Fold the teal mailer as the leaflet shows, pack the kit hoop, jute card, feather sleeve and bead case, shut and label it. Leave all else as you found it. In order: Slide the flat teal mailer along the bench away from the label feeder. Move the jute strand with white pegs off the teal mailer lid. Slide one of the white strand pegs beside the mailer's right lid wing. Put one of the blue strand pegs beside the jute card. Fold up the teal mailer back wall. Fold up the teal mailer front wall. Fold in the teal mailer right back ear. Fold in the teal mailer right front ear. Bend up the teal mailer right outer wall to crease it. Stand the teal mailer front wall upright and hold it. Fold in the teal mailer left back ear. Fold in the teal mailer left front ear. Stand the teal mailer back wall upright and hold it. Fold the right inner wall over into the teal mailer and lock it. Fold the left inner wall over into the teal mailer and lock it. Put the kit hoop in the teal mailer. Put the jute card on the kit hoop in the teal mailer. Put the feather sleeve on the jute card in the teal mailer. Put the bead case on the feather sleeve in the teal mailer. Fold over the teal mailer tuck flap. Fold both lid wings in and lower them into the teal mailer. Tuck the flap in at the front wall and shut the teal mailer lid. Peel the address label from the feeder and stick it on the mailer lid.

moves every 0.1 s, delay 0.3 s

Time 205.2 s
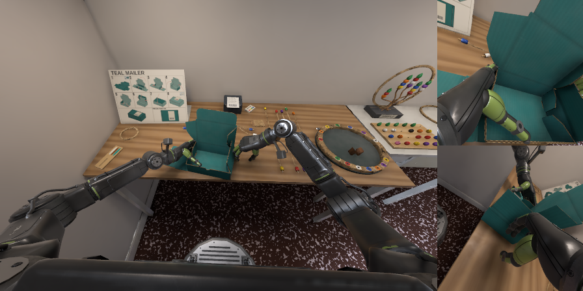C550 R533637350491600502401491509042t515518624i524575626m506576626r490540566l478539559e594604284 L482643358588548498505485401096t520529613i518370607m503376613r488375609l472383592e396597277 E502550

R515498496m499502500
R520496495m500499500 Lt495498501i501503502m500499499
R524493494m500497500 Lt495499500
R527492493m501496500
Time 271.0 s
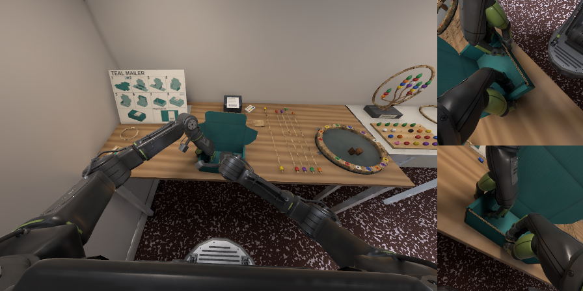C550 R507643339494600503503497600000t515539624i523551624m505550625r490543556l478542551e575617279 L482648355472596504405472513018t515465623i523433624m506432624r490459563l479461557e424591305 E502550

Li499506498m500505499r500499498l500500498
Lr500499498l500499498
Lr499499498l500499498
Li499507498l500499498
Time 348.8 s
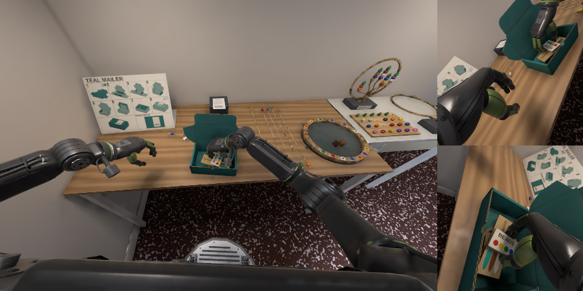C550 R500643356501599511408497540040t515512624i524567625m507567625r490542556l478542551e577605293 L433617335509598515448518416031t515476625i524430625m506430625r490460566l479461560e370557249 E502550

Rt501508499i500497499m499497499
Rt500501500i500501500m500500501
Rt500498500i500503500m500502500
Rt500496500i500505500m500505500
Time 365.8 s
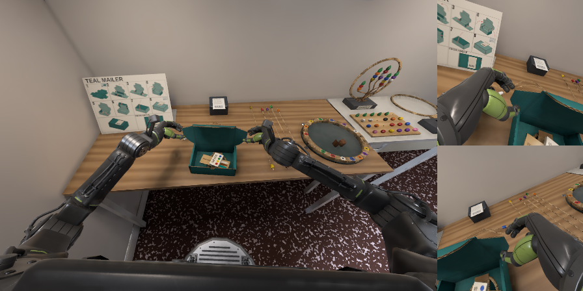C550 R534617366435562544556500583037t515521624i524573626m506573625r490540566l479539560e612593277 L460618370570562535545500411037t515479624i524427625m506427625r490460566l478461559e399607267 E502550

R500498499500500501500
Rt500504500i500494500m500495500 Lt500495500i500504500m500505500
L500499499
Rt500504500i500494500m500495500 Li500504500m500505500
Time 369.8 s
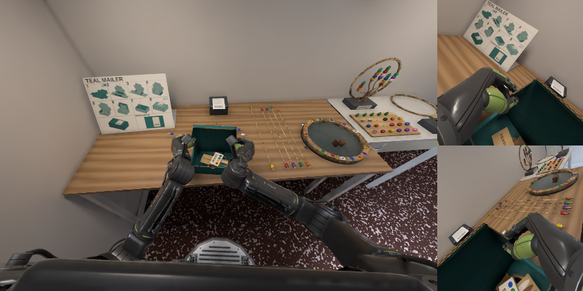C550 R521620360467548581593500538000t517539624i523553626m506551624r490543556l478542551e579615279 L472621361541549577588501453000t519462624i528448625m505450624r490457556l478458551e437628254 E502550

R488503495501496501500t501527487i498481492m499487493 L514503495501504499500t499472486m500512493e494499499
R486507491503496502500 L516507490503504498500t498473487m500512493e488498497
R485512487504496503500t502526488i498481492m500488494 L516511487504505497500t500472487i492513495
R486514486503496503500t500524488i496480491 L515513487503506496500t500473487
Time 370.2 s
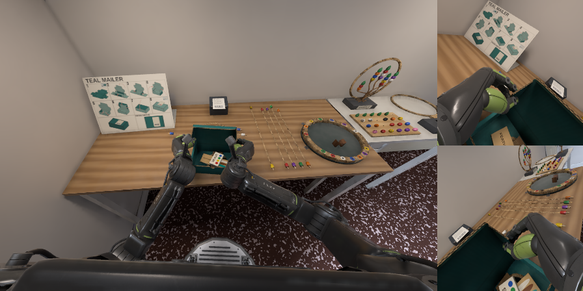C550 R521620359468548582593499537000t517540623i521554626m505552624r490543556l478542551e579616278 L472621361541548578588501453000t519461624i528447625m505449624r490457556l478458551e437628253 E502550

R488511490502495503500 L513510491501505497500i493515494m503511494
R489504497501495502500 Lt501475488i495518492m504513493
Rt497523489i501482493
L510502500t498477489
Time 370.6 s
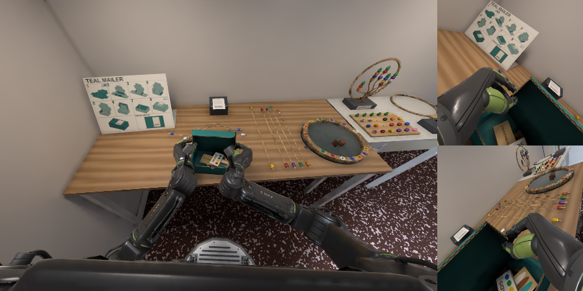C550 R519624355467542584593499537000t522541623i519555627m509555625r490543556l478542551e578618275 L474624357542542580588501453000t518460623i525442627m502447625r490457556l478458551e434629249 E502550

hold
L510501499500505499500
hold
R490502497501496502500t495522490 L509503497501505498500t497478490i496518493
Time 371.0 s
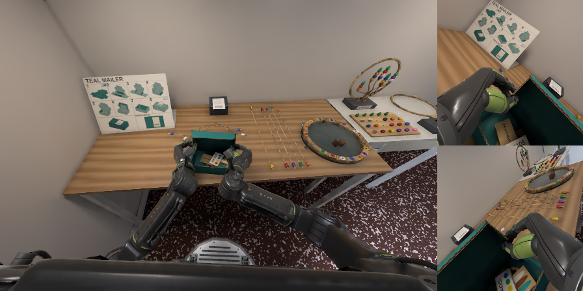C550 R519625355467543584593499537000t523541623i524556627m510555625r490543556l478542551e578618274 L474625356542543580588501453001t520459623i524442626m506445626r490457556l478458551e434629248 E502550

R490510492504496503500m495486493 L506511492503505496500i496517493
R492518488506496503500t495521490 L503519487505505495500t496479491i497517494
R497521488506496503500i495481492e506508480 L498523488505504495500i497516494m499517491e487498478
R501519491505496503500e507507479 L495521492504504496500t500480491m498519489
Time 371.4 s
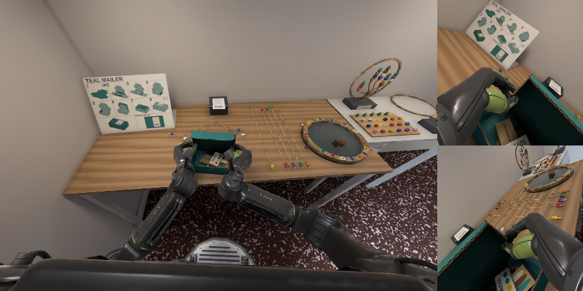C550 R519626354467540585593499536000t523541623i525556627m509555626r490543556l478542551e578619272 L473626355543540581588501452001t520459623i524442626m506445626r490457556l478458551e433629245 E502550

R500513495e505504486 L498514497i496514495
L502507499
Lt501478491i497510496m497519488
Rt500522491m502489494
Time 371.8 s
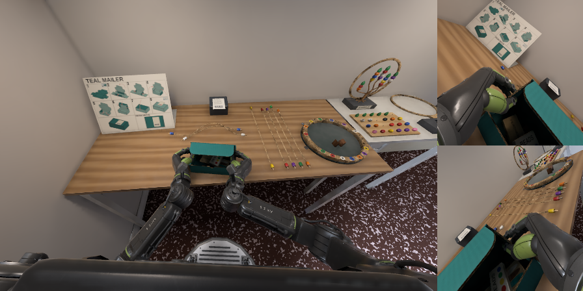C550 R520632351465531588593499537000t519539623i525555627m503553625r490543556l478542551e580622266 L472632352547532583587501450000t517460623i525445626m508445626r490457556l478458551e430628239 E502550

Rt500515495i497489496m502492496 Lt503473487i497513495m497522486
Rt500504499i499497499m500498499 Lt504470485i497514494
Rt499499500i500502500m498501500
Rt499497500i500504500m498503500 L503503500499502499500i496513495
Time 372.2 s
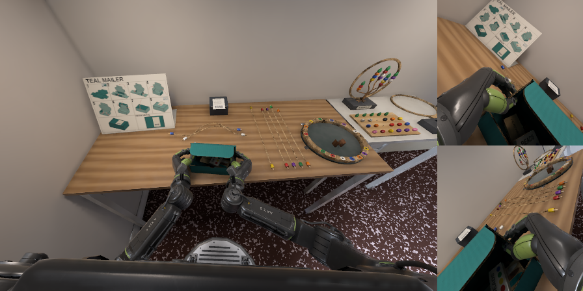C550 R520632351465532588593499537000t520539623i524555627m506554625r490543556l478542551e580622266 L471632352547532583587501451000t517460623i525445626m506446625r490457556l478458551e430628239 E502550

Rt499493500i500507499m499508500r500500501l500500501 Lt504469484i496512495
Rt497488500i500514499m500513500r500498503l500499504
Rt497493500i500513498m501514500r500497504l501497504
Ri499505500m502512501r500499505l500499504
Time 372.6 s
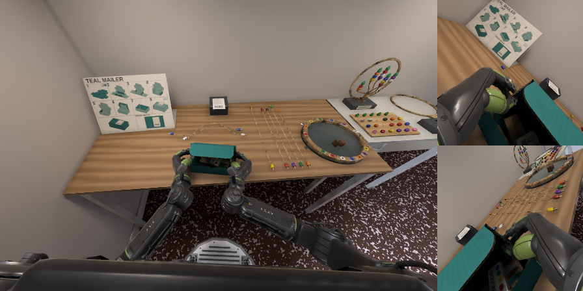C550 R519633350463532587592500539007t519535624i525559627m504556625r490543556l478542551e580622265 L471633352546532583587501451000t518460623i526445626m505446625r490457556l478458551e430628238 E502550

Rt498500501i499498500m503508501r500499503
Rt499504500i499499500m502501500r500500506l501500505
Rt500512497i499496498m500494498r500500502l501499502
Rt502520494i499493498m499489497r500501499l501500499
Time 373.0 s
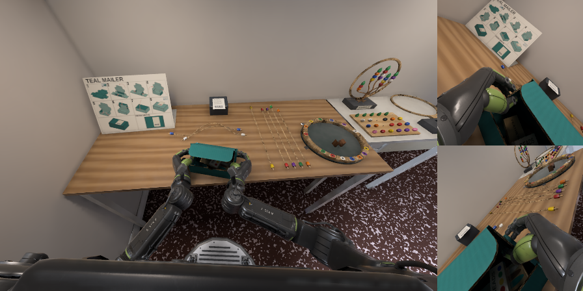C550 R519633350463533587592500539026t516528624i524569626m506570625r490541562l478540556e580622265 L472633352547532582587501450000t518460623i526446626m505447625r490457556l478458551e430628238 E502550

R501498496t502519494i499492498m499489497r500500497
R502496484t501512496r500500497 Lt504470485i496510496
R504494472t500506498m500497500r500500497l500501498
R504492466t500501500i500499500m500499500l500501498
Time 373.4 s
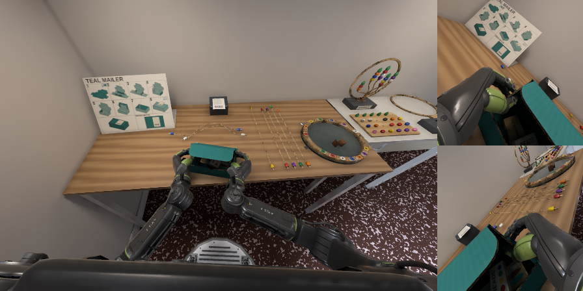C550 R519633350463533587592500539005t516542620i523563624m506561622r490541562l479540556e580622265 L472633352547532582587500450000t518460623i526446625m505447625r490457556l478458551e430628238 E502550

R508491468497500500500t500500501i500499500m500500501r500500497l500501498e513500484 Lt504468483m499517489
R518489481490500499500t500500501i501502501m500501501r500501497l500501498e517496493
R526487494485501498500t500501500m500503501e518493502 L496502502
R526486502482500497500t499495500i501502501m500503501r500500502l501499502
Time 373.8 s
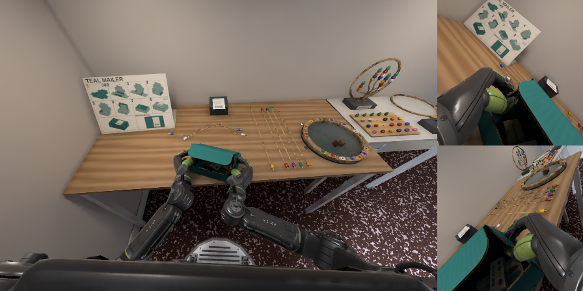C550 R520631338464534587592500538012t515534623i523563624m506561623r490541559l478541554e582623259 L473633352549531582586500449000t519461624i524448625m506450624r490457556l478458551e430628238 E502550

R525487506482499495500t498489500i500507500m500508501r500499509l501498507
R519486509485495493500t499483501i500512500m500513501
R513486509489491490500
R507488508495488489500i500506500
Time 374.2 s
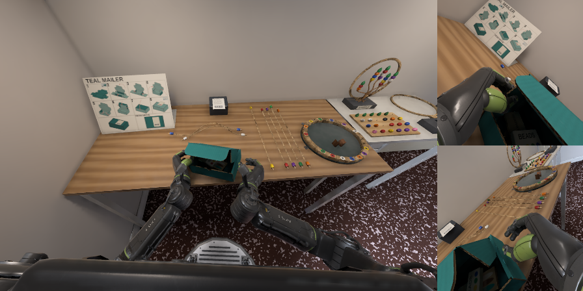C550 R529627337467553578593504537018t515532624i524566625m506565625r490541559l479541554e587621260 L472633352548532582586500449000t520459623i524446625m506449624r490457556l478458551e429628238 E502550

R502490507500486489500e519485511
R499491507501485489500t501499500e519484510 Lt502470484i498510496m499517489
R499490507501485489500e518484509
R499490507502485489500
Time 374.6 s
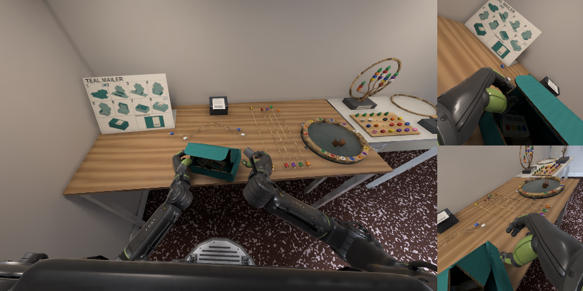C550 R534622341465568565585495552045t514517625i524577625m506577625r490541566l479540560e595615267 L472633352548532582586500450000t520459623i524446625m506449624r490457556l478458551e429628238 E502550

R498491507502484489500 Lm500516490
R498491507501484489500
R499490507501485489500 Lt501470484m500515491
R499490507502485489500
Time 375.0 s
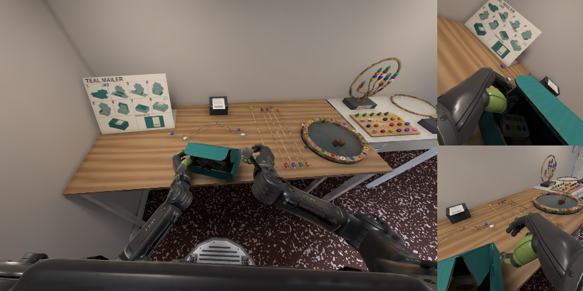C550 R534618344463572558569480569046t515516625i524577625m506577625r490541566l479540560e602608270 L472633352548532582586500450000t520459623i525446625m505450624r490457556l478458551e429628238 E502550

R498490507502485489500
R498491506501485489500e515479508
R498491506501485489500
R498490507501485489500
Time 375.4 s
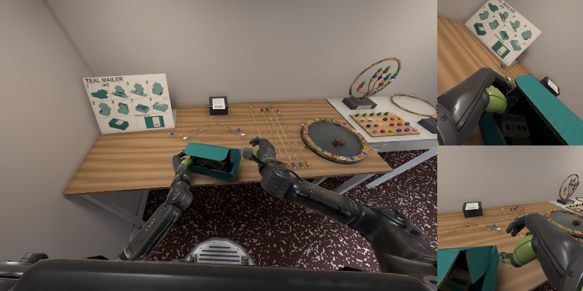C550 R533615347463577551548469582046t515516625i524577625m506577625r490541566l479540560e609601273 L472633352548532582586500449000t520459623i525446625m505449624r490457556l478458551e429628238 E502550

R498490507501484489500
R497490507501484489500
R495490506501485489500
R491490505500486489500
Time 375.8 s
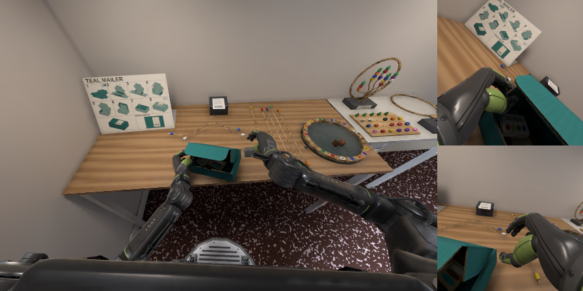C550 R532611350465583544522461590046t515516625i524577625m506577625r490541566l479540560e614592276 L472633352548532582586500450000t520459623i525446625m505449624r490457556l478458551e429628238 E502550

R483490503498486488500
R471488500496488487500e481486533
R460487496494491487500e469488542
R451488493492493486500e455490548
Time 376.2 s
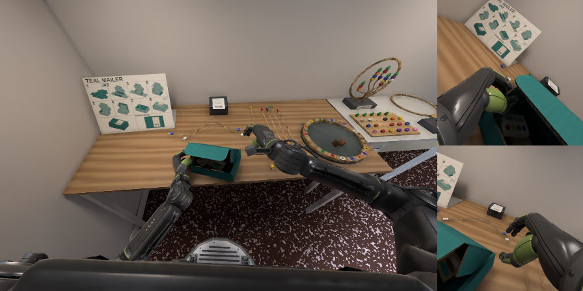C550 R529607352471588537496460592046t515516625i524577625m506577625r490541566l479540560e614585282 L472633352548532582586500450000t520459623i525446625m505449624r490457556l478458551e429628238 E502550

R446489491491495486500e445490548
R445488491491496487500e437486544
R451489492492497489500e442485534 Lt499472485i497513495
R470495494495498494500t507506500 Li496516494
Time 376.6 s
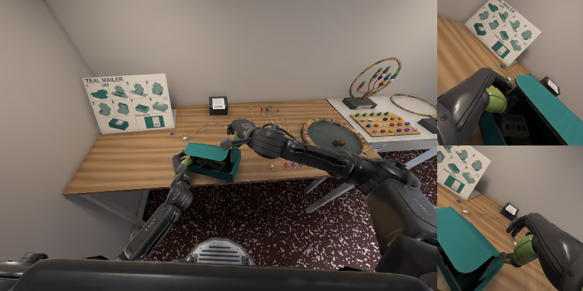C550 R510603349486596524478473594048t512514625i524577625m506577625r490541566l479540560e596580301 L471633352547532582587500450000t521458623i525444626m505450624r490457556l478458551e429628238 E502550

R489499497499500499500t510510500 Lt495474486i495518493m500510493
Rt513513500
Rt515515500 Lm500508495
Rt515516500 Lt494474486i496519492m500506496
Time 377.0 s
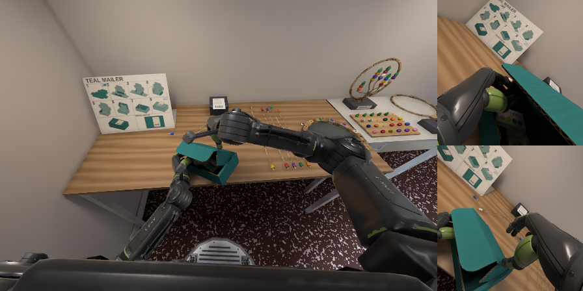C550 R498600346497599516472484595055t506507624i524577625m506577625r490541566l479540560e581576310 L471634352547533582587500450000t524457622i526442627m505454622r490457556l478458551e430628238 E502550

Rt515517499
Rt516518499 Lt493474486i495520492m501504498
Rt517519498 Li495517494m501500501
R501500500t517520498 Li495520492m501502500
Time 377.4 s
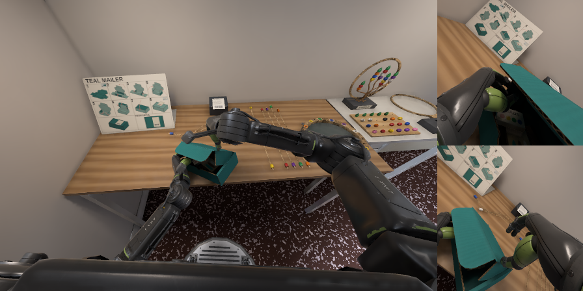C550 R498600346497599516472484595053t509509624i524577625m506577625r490541566l479540560e580575310 L471634352547533582587500450000t524456622i526441627m504456621r490457556l478458551e429628238 E502550

R507493496t515518498 Lt492475486i496523490m499507495
R513489491t513517498 L505500498502501501500i496522491m500507495
R518488487t508514498 L507500496504501503500i495522491m499508494
R522489483t503509498 L508500494505501505500
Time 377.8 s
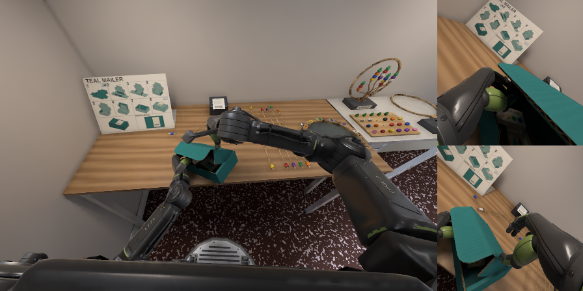C550 R499598345497599515472484595045t520517624i524577625m506577625r490541566l479540560e582575310 L471633352547533582587500450000t525455622i525440627m506455622r490457555l478458551e429628239 E502550

R524491480t501503500 L508499494505501506500t491475486i495520492m500504498
R524493479t499498501 L507499495505501507500i494517493m500507496
R523493479t491489502 L506500496505500506500i494515494
R519494483t489488501 L505501496505500506500t491475486m501506497
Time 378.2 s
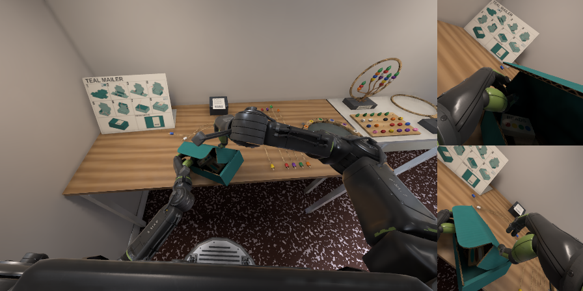C550 R507594338496599517473483595032t527530622i524577625m506577625r490541566l479540560e590574307 L473634351546532583586508450000t524456622i528443626m505453623r490457556l478458551e431628236 E502550

R510496491t491490501 L504502496504500506500i495518493m503503499
L504502496504500506500
L504502496505500506500i494517493m501508496
Rt499499500 L504502495505500505500i494516494m499512493
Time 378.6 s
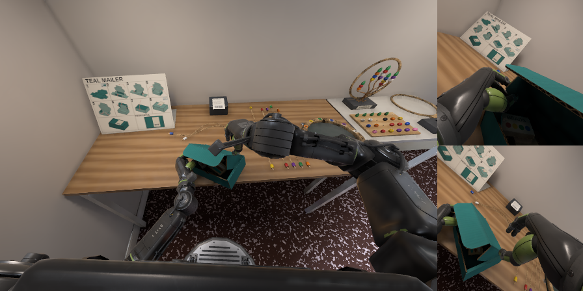C550 R515592332495598517473482595043t517519624i524577625m506577625r490541566l479540560e596574303 L475634349543531585584520450000t523455622i527442627m504452623r490457556l478458551e432628235 E502550

L504502495504500505500
L503500496504500505500t490476487i495518493
Lt490475486i495516493m498513491
L500500499
